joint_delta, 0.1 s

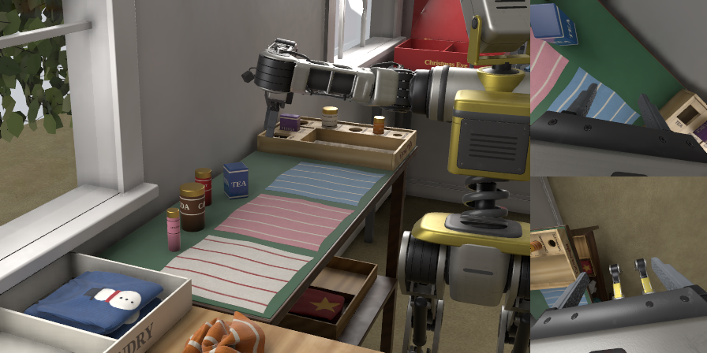R joints 119 5 -97 66 118 -98 61, 466 13 271, 0 0 -100, 0 -100 0, 110. L joints 72 126 -73 116 91 -90 102, 169 571 132, -6 16 -98, 94 35 0, 73. Torso joints 297. Base. Camera -1630 18 678, 90 28 -34, 30 -95 1

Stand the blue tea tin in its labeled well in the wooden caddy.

R500499500500500500501500 L500501499500500501499500 B500500520
